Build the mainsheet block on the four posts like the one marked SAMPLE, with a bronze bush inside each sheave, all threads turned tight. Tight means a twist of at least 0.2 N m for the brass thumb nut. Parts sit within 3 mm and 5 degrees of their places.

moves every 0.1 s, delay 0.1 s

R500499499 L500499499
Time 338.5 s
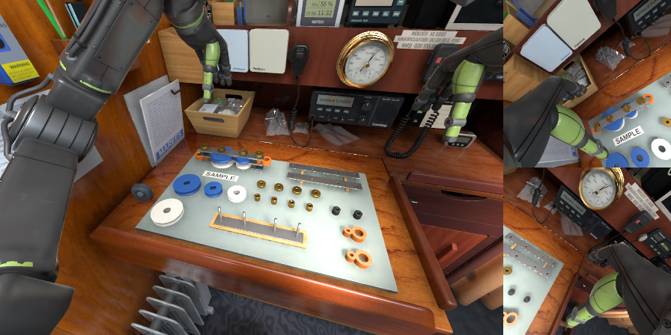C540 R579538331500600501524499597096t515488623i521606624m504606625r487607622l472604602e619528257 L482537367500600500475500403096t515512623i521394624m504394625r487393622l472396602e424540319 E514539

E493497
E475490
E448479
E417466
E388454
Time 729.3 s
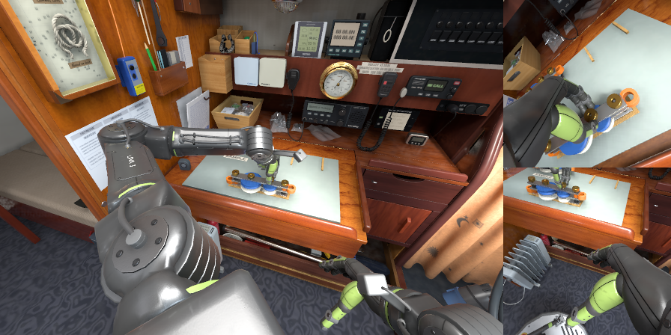C539 R540614292449586505529511595096t515488623i521606624m504606625r487607622l472604602e559625212 L518613377500600500452500412017t516469624i524437625m506438625r490460559l479461554e429561339 E559538

L501499499500540499500r500499498
L500499499500537499500l500499499
L500499499500535500500r499499499l500499499e501503500
L501499499500535500500
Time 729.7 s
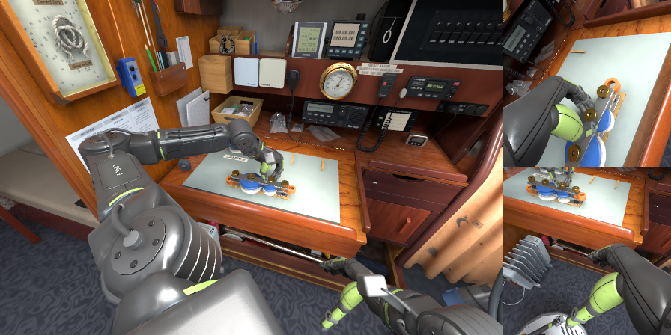C539 R540615292449586505529511595096t515488623i521606624m504606625r487607622l472604602e558626211 L518613377500600500412500453017t516469624i523437625m507437625r491459557l479460552e426563337 E559538

L501499499500536500500t500487496r499499499l500499499
L501499499501539500500
L501499499501542500500t499488496i500506498m499506497r500498499l500499499
L501499499500546500500
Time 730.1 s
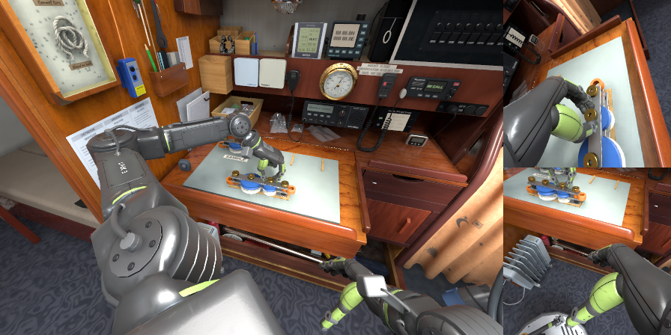C539 R540615292449586505529511595096t515488623i521606624m504606625r487607622l472604602e558626211 L518614377500600501400500506017t516469624i523437625m507438625r490458556l478459551e432561342 E559538

L501499499500550500500i500505499
L501499499500555500500t500487496i499506499
L501499499500558500500t500486495i499506498m500507497
L501499499500554500500t500485495i498508497m500508497
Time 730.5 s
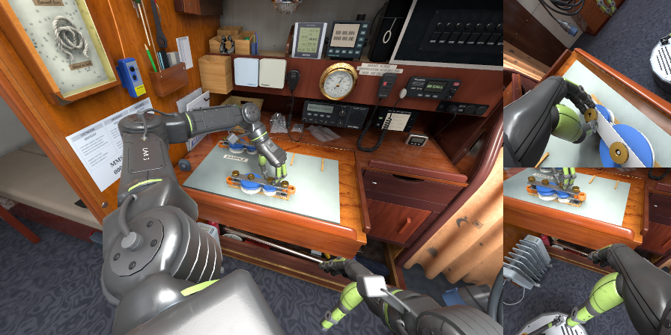C539 R540615292449586505529511595096t515488623i521606624m504606625r487607622l472604602e558626211 L518614377500600501431500573017t515469624i524437625m506438625r490457556l478458551e450554351 E559538

L501499498500547500500t500485496i499507498m500508498e545489512
L501499498500522500500t500493498i499503499m500504499
L500498499501488500500t500499500i500499500m500499500
L499499499501462500500t499502500i500497500m500497500
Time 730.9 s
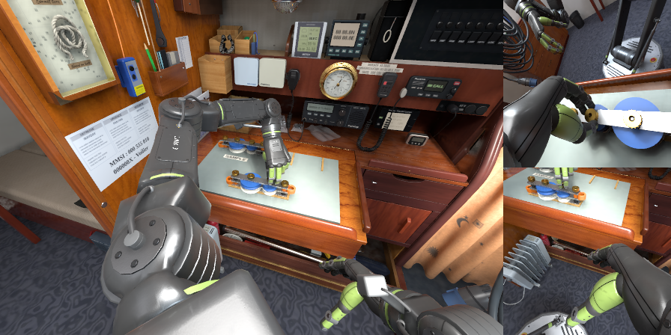C539 R540615291449586505529511595096t515488623i521606624m504606625r487607622l472604602e558626211 L518613377501600500472500596017t516470624i524437625m506438625r490457556l478458551e458551354 E559538

L499498499500448500500t500504500i500495501m500495500
L499498498500444500500t500504500i500496500m500495500
L499498498500444500500i500497500
L500498498500448500500i500498500m500497500r500502504l500501503
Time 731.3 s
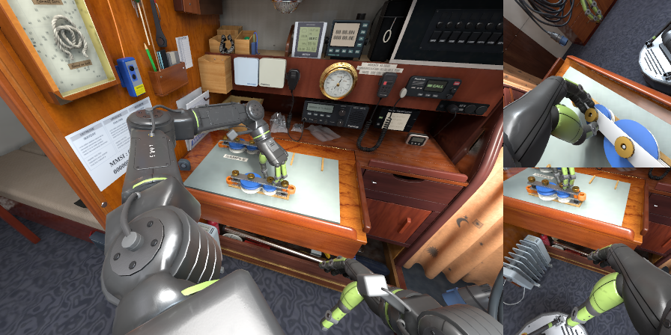C539 R540615292449586505529511595096t515488623i521606624m504606625r487607622l472604602e558626211 L518613377500600500414500551027t515474624i524432625m506433625r490457556l478458551e438558345 E559538

L500499498500453500500t500501500r500501503e469516478
L500499499500457500500t500501500r500502507l501502506
L501499499500460499500l501501503
L500499499500463500500t500501500r500500504l500500502
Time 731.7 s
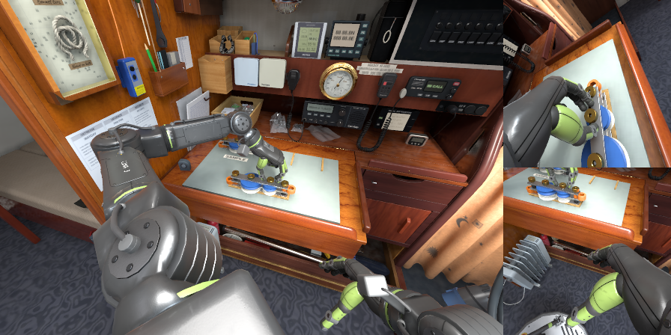C539 R540615292449586505529511595096t515488623i521606624m504606625r487607622l472604602e558626211 L518613377500600500401500486029t515475624i524431625m506431625r490459561l478460555e428563338 E559538

L500499499500465500500r500500502l500500502
L500499499500465500500r500500502e498501498
L501499499500464500500
L501498499500461500500r500500502l500500502
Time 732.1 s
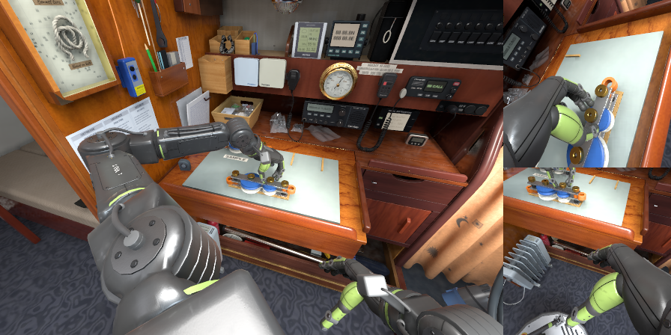C539 R540615292449586505529511595096t515488623i521606624m504606625r487607622l472604602e558626211 L517613377500600500421500438030t515476624i524431625m506431625r490459565l478460558e426562337 E559538

L501499499500458500500i500502500m501501500r500501501l501500502
L501499500500455500500t500496500i500505500m501504500
L501500500500451500500i500505500
L501500499500451500500i500505500m500505500
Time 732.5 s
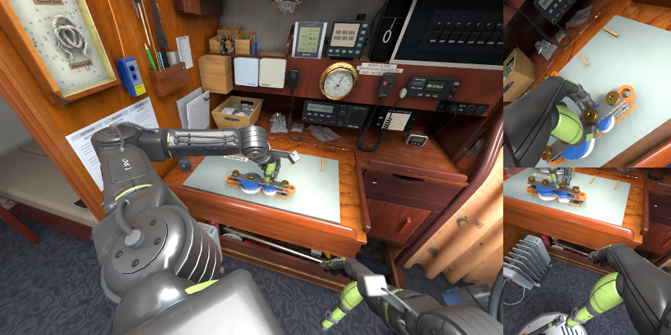C539 R540615292449586505529511595096t515488623i521606624m504606625r487607622l472604602e558626212 L518613377501600500473500404026t515474624i524434626m507433625r490460566l479461560e436558344 E559538

L501500499500455501500t500497500m500504500
L500500499500479501500t500497500i500501500
L500499499500512501500t501500500i499502499m500501499
L499499499500537500500t501494498i499505498m499504498r500500499l500500499
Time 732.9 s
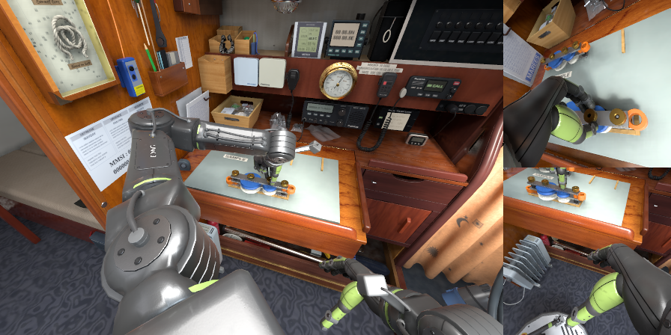C539 R540615292449586505529511595096t515488623i521606624m504606625r487607622l472604602e558626211 L518613377500600500516500401020t515472624i524437626m507436626r490460566l479461560e443556348 E559538

L498499499500548500500t501487496i499507498m499506497r500500497l500500497e459515475
L499499499500549500500t501484495i499508498m499507497
L500498499500546500500t499485496m500506498r500500497e471514478
L500498499500542499500i498509497r500500497l501499498
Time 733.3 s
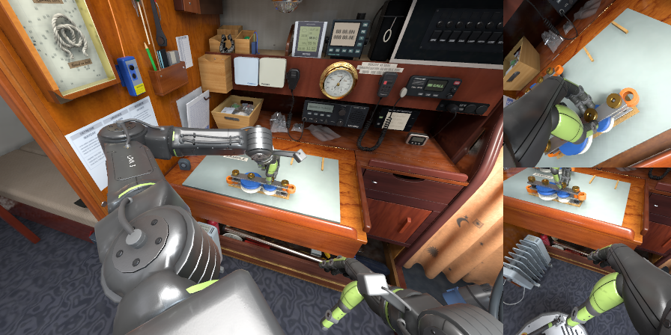C539 R540614292449586505529511595096t515488623i521606624m504606625r487607622l472604602e559625212 L518613377499600500451500413017t516469623i524437625m506438624r490460563l479460557e429561340 E559538

L500499499500540499500t499487496l501499498
L500498500500537499500r500500497l501499498
L500498500500535499500r500500497l500500498
L500498500500535499500e504502503
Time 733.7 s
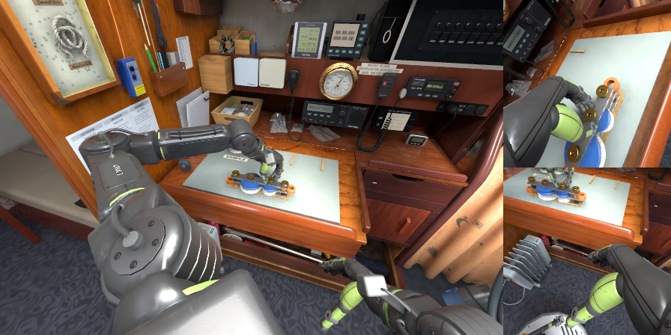C539 R540615292449586505529511595096t515488623i521606624m504606625r487607622l472604602e558626211 L518614377500600500412500453017t515469624i524438625m506437625r490460560l479459555e426562337 E559538

L501498500500536500500r500499497l500500498
L501498500500539500500
L501498499500541500500
L501498499500545500500t499486496r499499499l500499499
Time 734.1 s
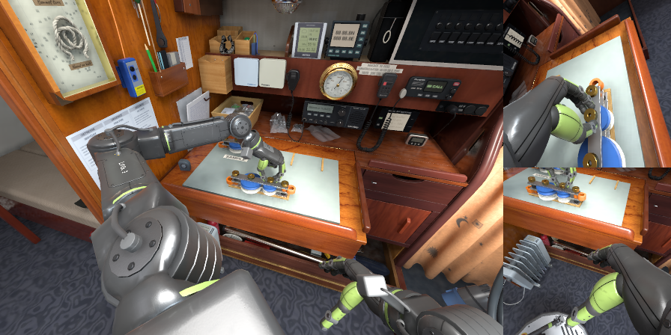C539 R540615292449586506529511595096t515488623i521606624m504606625r487607622l472604602e558626211 L518614377500600501400500506017t515469624i524438625m506438625r490459557l479459552e432561342 E559538

L501498500500551500500
L501499500500555500500
L501498499500557500500r500498499
L501498499500554500500e552486518
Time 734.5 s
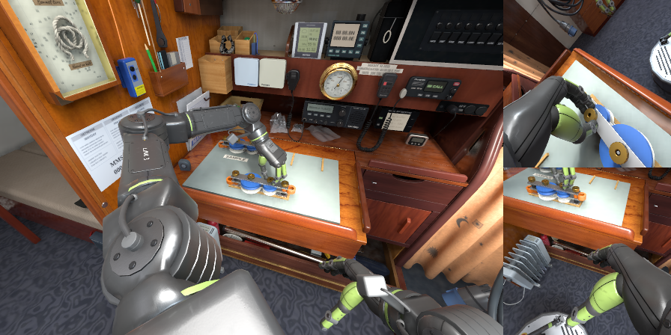C539 R540615292449586505529511595096t515488623i521606624m504606625r487607622l472604602e558626211 L518614377501600501431500573017t515469624i523438625m506438625r490459556l478458552e450554351 E559538

L501498499500547500500t499487496i499508498l500500499
L501498499500522500500t499494498i500504499m500503499r500501500
L501498499500488501500t500501500i500499500m500499500l500500501
L500497499500462501500t500502500i500497500m500497500l500500501
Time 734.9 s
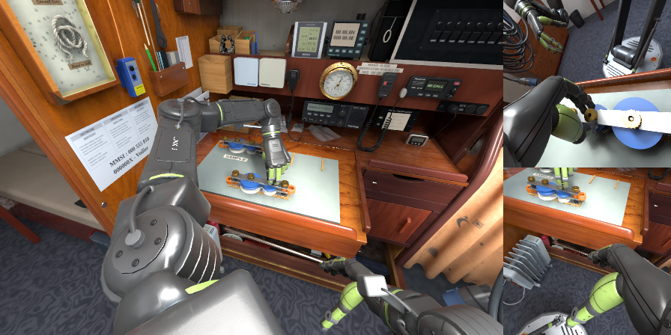C539 R540615291449586505529511595096t515488623i521606624m504606625r487607622l472604602e558626211 L518614377501600500472500596018t515470624i524438625m506438625r490458556l478458551e458552354 E559538

L499497499501448500500t500504500i499495500m500495500
L499498499500444500500
L499498498500444500500i500497500m500497500r500500501
L500498498500448500500t500502500i500498500m500498500r500500503l500500502e460517475
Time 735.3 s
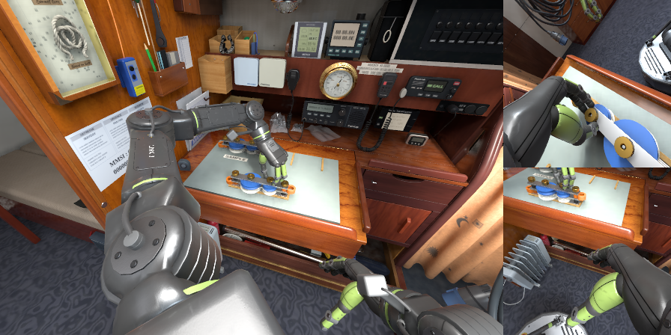C539 R540615292449586505529511595096t515488623i521606624m504606625r487607622l472604602e558626211 L518613377500600500414500551026t515474624i523433625m506433625r490458556l478458552e438558346 E559538

L500498498500453499500i500498500m500498500r500501504l501502505
L501498499500457499500r500501507l501501503
L500499499500461500500l500501502e483508486
L500499499500464500500r500500504l501501503
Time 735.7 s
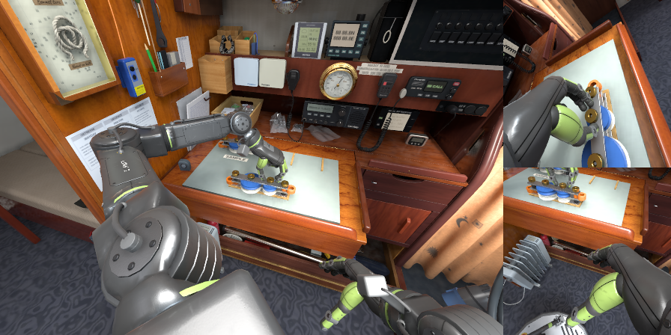C539 R540615292449586505529511595096t515488623i521606624m504606625r487607622l472604602e558626211 L518613377500600501401500486030t515475624i523431625m506431625r490460562l478460556e428563338 E559538

L500499499500465500500r500500502
L500500499500464500500r500500502l501501503
L501499499500464500500
L501499499500462500500l500500501
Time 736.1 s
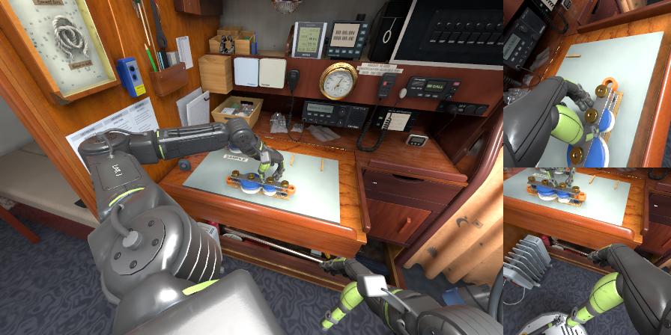C539 R540615292449586505529511595096t515488623i521606624m504606625r487607622l472604602e558626211 L517613377500600500422500438030t515476624i523431625m506431625r490460565l479461559e427562337 E559538

L501499499500459500500e515497512
L500500499500455500500t500497500i500504500m500504500
L501499500500450500500
L501500500500451500500i500504500
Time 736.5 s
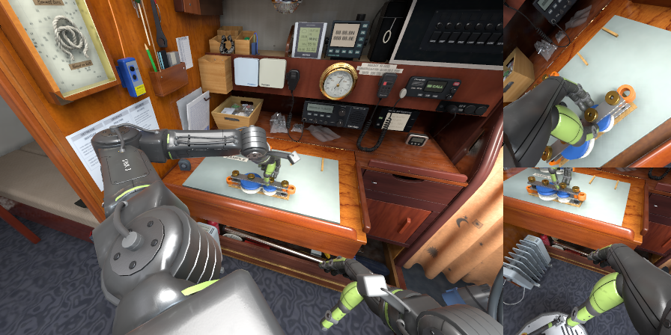C539 R540615292449586505529511595096t515488623i521606624m504606625r487607622l472604602e558626211 L518613377501600500473500404027t515474624i523432625m506432625r490460566l479461559e436559344 E559538

L501500500500455501500t500497500i500504500m500504500
L501499499500468501500t500497501
L500499499500485501500
Lt500501500m500499500
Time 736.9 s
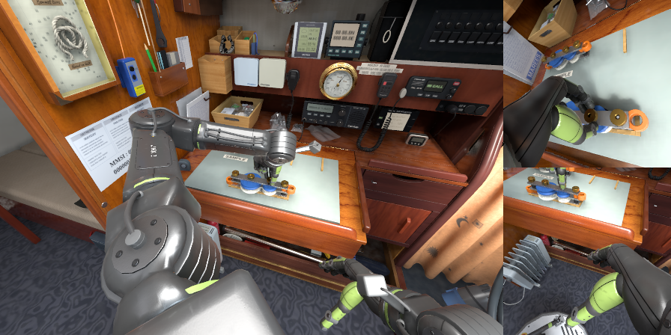C539 R540615292449586505529511595096t515488623i521606624m504606625r487607622l472604602e558626211 L518614377500600501527501404020t515472624i523436625m506436625r490460566l479461559e448555351 E559538

Lt501494498i500503499m500502499r500500499l500500499
Lt501487496i499506498m500505498r500500497l501500497
Lt501489497
Lm500505499r500500497l501499497
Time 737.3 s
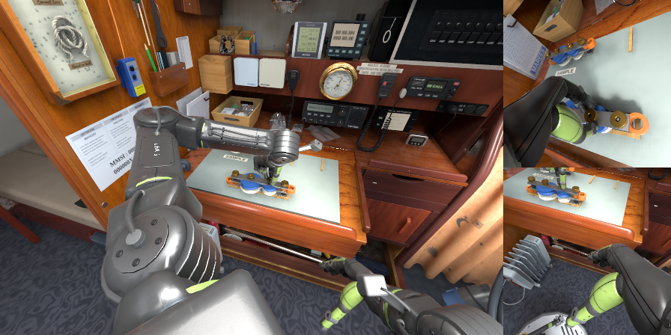C539 R540615292449586505529511595096t515488623i521606624m504606625r487607622l472604602e558626211 L518614377500600500528500404018t515470624i524437625m506437624r490460564l479461558e449554351 E559538

L500499499t501490498i499506499r500500497l501500497
Ll500500498
L501500498t501489497r500500497l500500498
hold
Lt501491497i499505498m500504498r500499497l500499498
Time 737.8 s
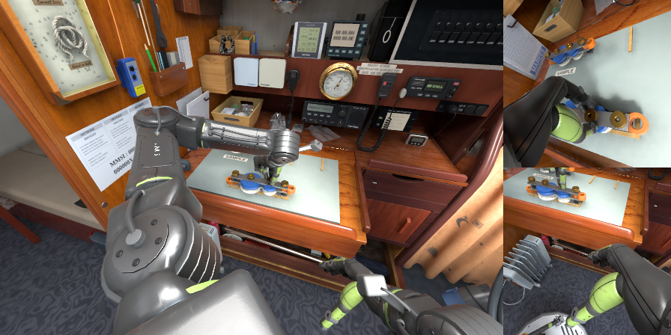C539 R540615292449586505529511595096t515488623i521606624m504606625r487607622l472604602e558626211 L518614377500600500528500404017t515470624i524437626m506438625r490460560l479461554e449554351 E559538

L500499499500504500500t501490497i499506498l500499498
L500500499500518500500r500499498
L500500499500534500500t501487496i499507498m500506498r500499498l500499499
L500499499500544499500l500499499
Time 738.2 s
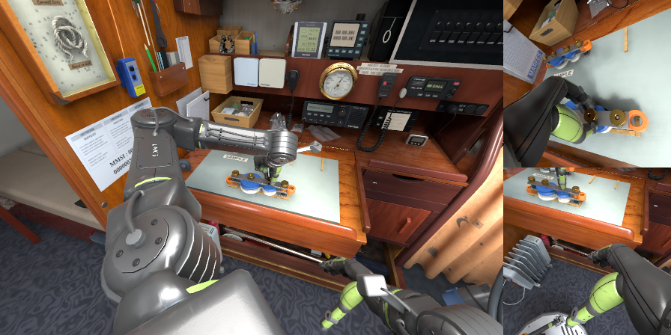C539 R540615292449586505529511595096t515488623i521606624m504606625r487607622l472604602e558626211 L518614377500600500511500401017t515470624i523438625m506438624r490459557l479460552e442556348 E559538

L500499499500549499500t501485496i499508498r499499499e460516474
L500499499500548500500m499507498r499499499
L500499499500544500500
L500500499500541500500r500499499e485507487
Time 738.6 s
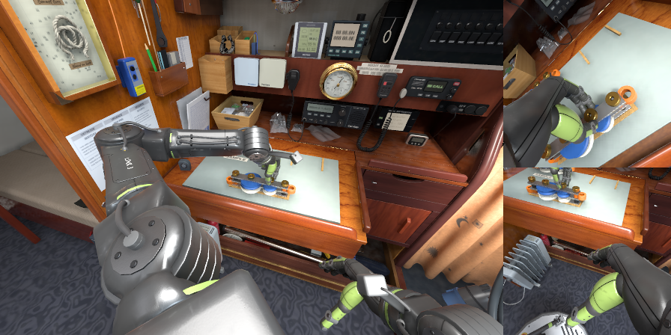C539 R540615292449586505529511595096t515488623i521606624m504606625r487607622l472604602e559626211 L518614377500600500445500417017t515469624i524437625m506438625r490458556l478459551e428561339 E559538

L500500499500538500500t500487496m500506497
L501499500500537499500t500488497i499507498m500505498
L501500500501536500500t500489497
L501499499501536500500t500490497i499506498m500504499
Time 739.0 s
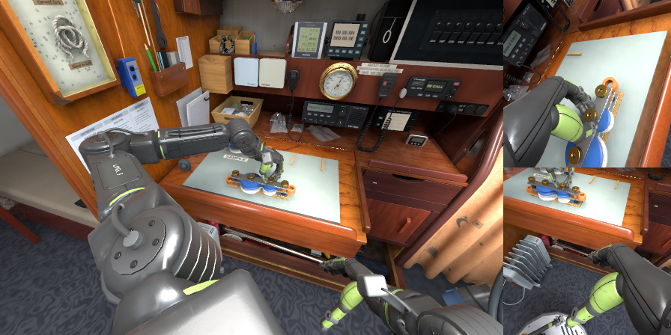C539 R540615292449586506529511595096t515488623i521606624m504606625r487607622l472604602e559626211 L518614377500600500407500464017t515470624i524438625m506438624r490457556l478459551e427562337 E559538

L501499499500537500500e510500508
L501500499500540500500t500490497i499505498
L501500499500544500500t499491498m500503499
L501500499500549500500t499492498i499504499
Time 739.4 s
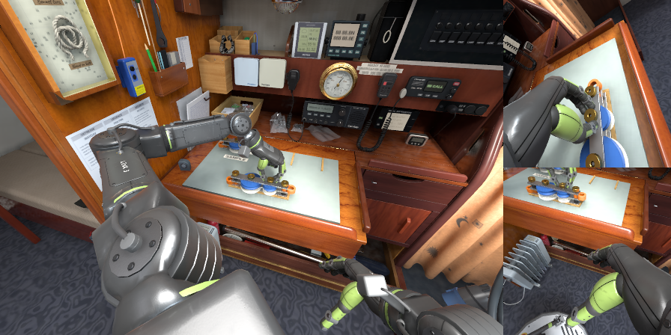C539 R540615292449586505529511595096t515488623i521606624m504606625r487607622l472604602e558626211 L518614377500600501401500513017t515470624i524438625m506438625r490457556l478459551e434560343 E559538

L501500499500553500500t500489497i499506498m500504498
L501499499501556500500t500487496i499507498m500505498
L501500499501556500500
L501500499500551500500t500485496i499508498m500506498e548487514
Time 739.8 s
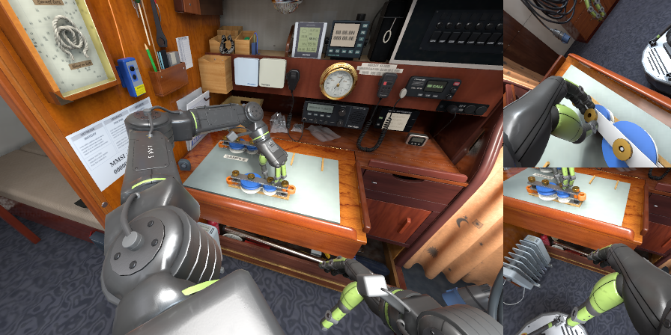C539 R540615292449586505529511595096t515488623i521606624m504606625r487607622l472604602e558626211 L518614377501600501439500580017t515470624i524438625m506438625r490457556l478459551e453553352 E559538

L501499499500537500500t500490497i499506498m500504498
L501499499500505501500t500497500i500502500m500501500
L500499499500474501500t500502500i500499500m500499500
L499498499501453500500t499503500i500497500m500496500
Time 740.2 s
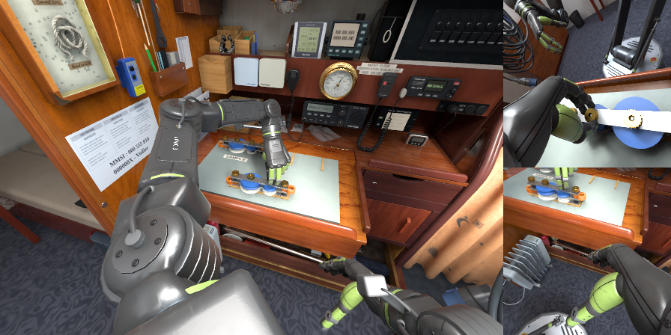C539 R540615292449586505529511595096t515488623i521606624m504606625r487607622l472604602e558626211 L518614377501600500466500594018t516471624i524437625m506438625r490457556l478459551e456552353 E559538

L499498499501445500500t500505500i499495500m500495500
L499498498500444500500m500496500
L500498498500446500500t500502500i500497500m500496500r500501502l500501501
L500498498500451499500t500501500i500498500m500497500r500501504l500501503e464518476
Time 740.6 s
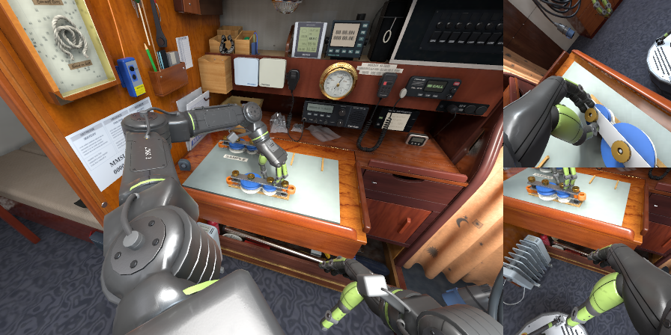C539 R540615292449586505529511595096t515488623i521606624m504606625r487607622l472604602e558626211 L518614377500600500409500542028t515475624i523432625m506433625r490457556l478459551e436558344 E559538

L500498499501456499500
L501498499500459499500i500499500r500501506l501501506
L500499498500461500500l500500504
L500499499500464500500r500500504l500500503
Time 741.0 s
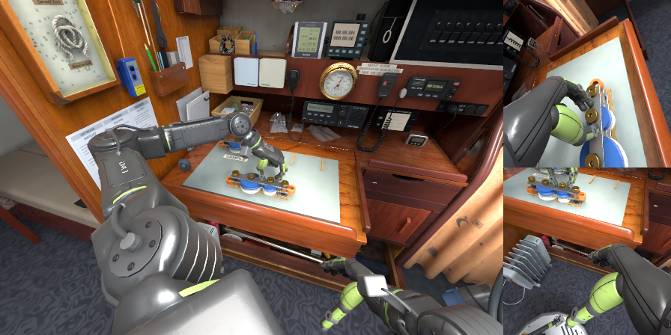C539 R540615292449586505529511595096t515488623i521606624m504606625r487607622l472604602e558626211 L518613377501600501402501479030t515476624i524431625m506431625r490459562l478460556e427562338 E559538

L500499499500465500500r500500502l500500502e496502496
L500500499500464500500r500500502
L501499499500463500500
L501499499500460500500
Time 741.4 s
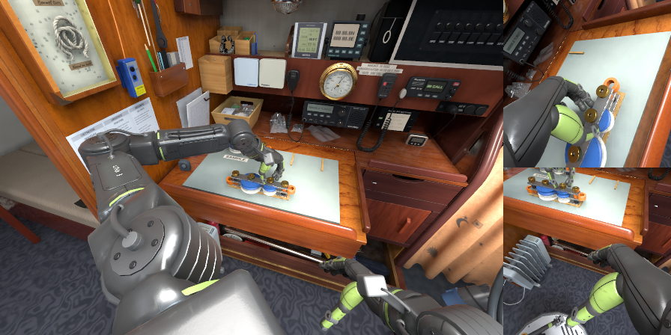C539 R540615292449586505529511595096t515488623i521606624m504606625r487607622l472604602e558626211 L518614377500600501426501433030t515476624i524431625m506431625r490459565l478460558e427562338 E559538

L501499500500456500500t500495500i500505500m501504501r500501501l501501501
L501500500500453500500
L501500500500451500500i500505500m500504500
L501500499500453500500i500501500
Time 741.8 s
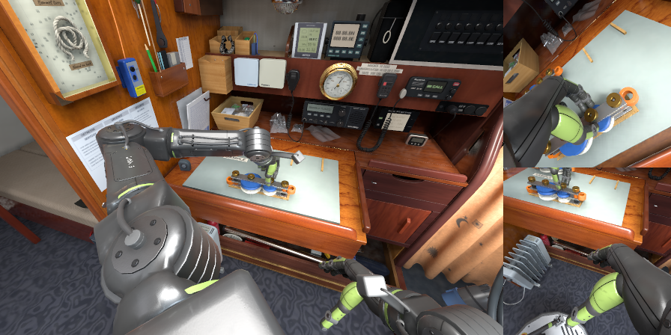C539 R540615292449586505529511595096t515488623i521606624m504606625r487607622l472604602e558626211 L518614377501600500482500402023t515472624i524435625m507434626r490460566l479461560e438558346 E559538

L501499499500464501500t500496499i500503499m500503499r500500499
L500499499500495501500t501489497i499506498m500505498r500500497l500500498
L499500499500526500500t501483495i499509498m500508497l501500497
L498499499500543500500i499507498r500500497e460513478
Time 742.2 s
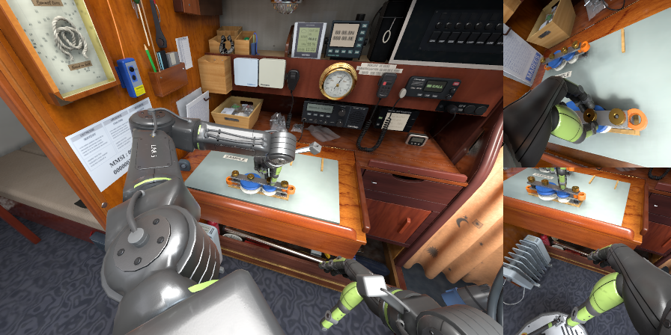C539 R540615292449586505529511595096t515488623i521606624m504606625r487607622l472604602e558626211 L518614377500600500510500401018t516470624i524437625m506436625r490460564l479461558e441557347 E559538

L498499499500548500500r500500497l501499497
L499499500500548500500m500507498r500500497e467515476
L500499500500545500500r500500497l500500498
L500499500500542500500r500500497l500500498
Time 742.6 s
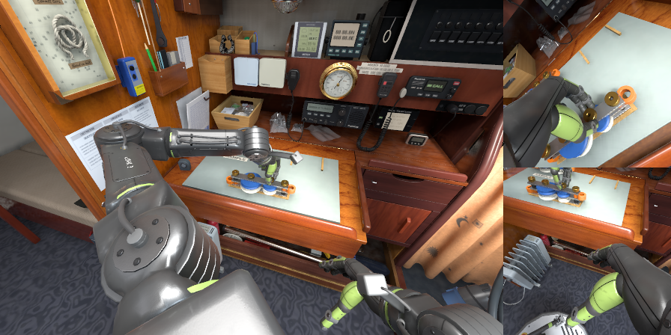C539 R540615292449586505529511595096t515488623i521606624m504606625r487607622l472604602e558626212 L518614377500600500445500416017t517469624i524438625m506436625r490460561l479460555e428561339 E559538

L500499500500539500500
L500499500500537499500t499485495m499508497r500499497l500499498e496504496
L500499501500535499500
L501499501500536499500
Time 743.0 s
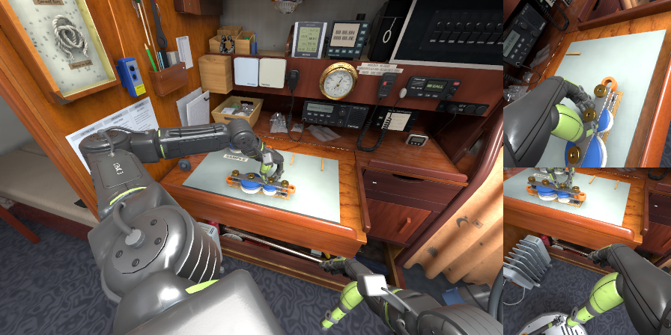C539 R540615292449586506529511595096t515488623i521606624m504606625r487607622l472604602e558626211 L518614377500600500409500458017t517469624i524438625m506436625r490460558l479460553e427563337 E559538

L501499500500537499500t498486495r499499499l500499499
L501499500500540499500
L501499501500544500500
L502499501500549500500t498486496r500498499l500499499
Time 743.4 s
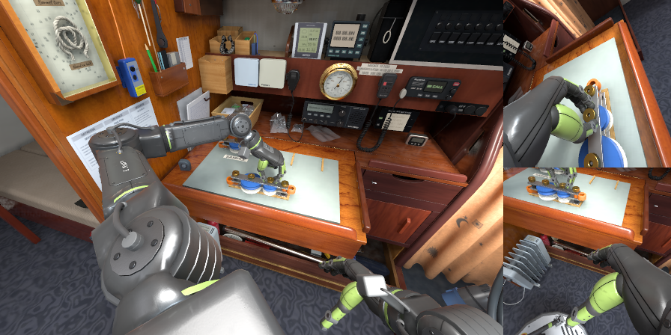C539 R540615292449586505529511595096t515488623i521606624m504606625r487607622l472604602e558626211 L518614377500600501401500513017t516469624i524438625m506437625r490459557l478459552e434560343 E559538

L502499500500553500500
L502499500500556500500
L502499500500557500500e554484520
L502499499499551500500
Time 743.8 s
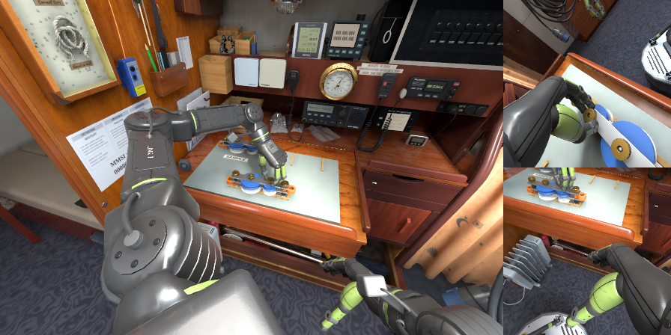C539 R540615292449586505529511595096t515488623i521606624m504606625r487607622l472604602e558626211 L518614377500600501439499579017t516469624i524438625m506437625r490457556l478458551e453553352 E559538

L502498499499538500500t498489497i499504499m500505498
L502498499500505500500t499497500i500501500m500501500
L502497499500474500500t500501500i500499500m500498500
L501497499500454499500t500503500i500497500m500496500
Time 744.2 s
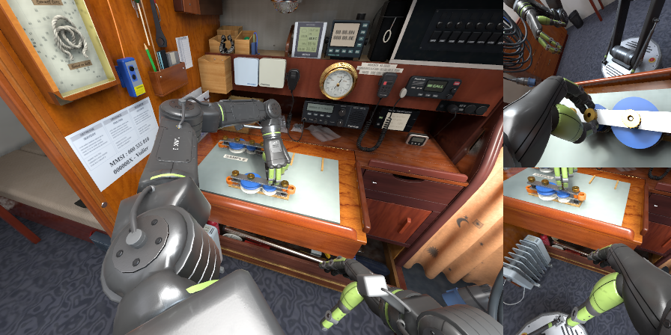C539 R540615292449586505529511595096t515488623i521606624m504606625r487607622l472604602e558626211 L517614377500600501466499594019t516471624i524437625m506436625r490457556l478458551e456552353 E559538

L500497499500445499500t500504500i500496500m500495500
L499497499500444500500m500496500
L500498498500446500500t500502500i500497500r500501501l500501501
L500498498501450499500t500502500m500499500r500501502e464517476
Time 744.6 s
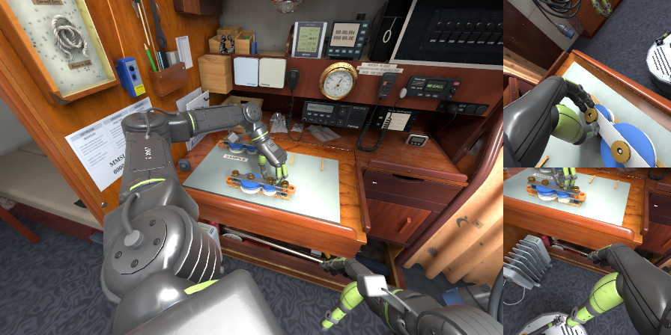C539 R540615292449586505529511595096t515488623i521606624m504606625r487607622l472604602e558626211 L518614377500600500410499543027t516474624i524433625m506432625r490457556l478458551e437558345 E559538

L500498498500455499500t499501500i500498500r500502506l501502505
L501498499500459499500t499501500m500499500r500501504l501501503
L500499499500462500500r500503505l501501506
L500499499500463500500r500502503e491504492
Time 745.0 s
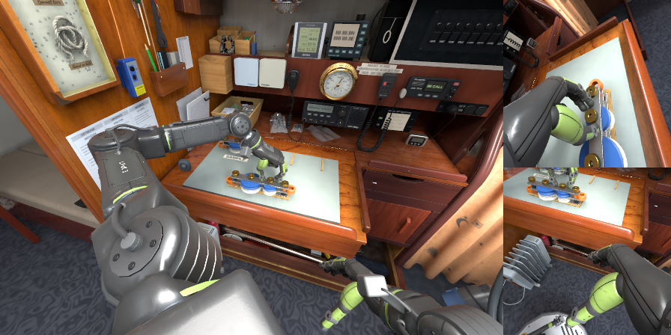C539 R540615292449586505529511595096t515488623i521606624m504606625r487607622l472604602e558626211 L518614377500600501402500479030t515476624i524431625m506431625r490459561l478460555e427562338 E559538

L500499499500464500500r500501503l500501504
L500499499500464500500r500500502l500500502
L500499499500463500500l500500501
L501499500500460500500r500499501
